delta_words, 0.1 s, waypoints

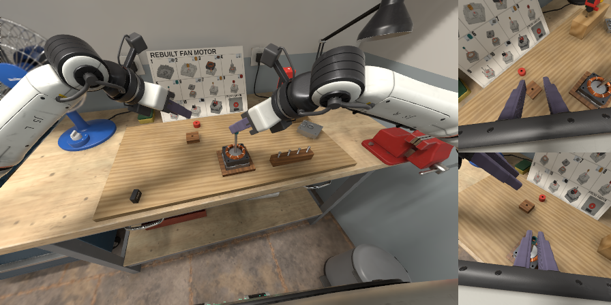R 21 263 355, -49 70 52, 72 0 69, 12. L -151 259 427, 31 71 63, 90 0 -44, 38. Base. Camera 1329, 0 72 69, 100 0 0

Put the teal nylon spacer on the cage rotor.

R down 4 cw 1 close 12
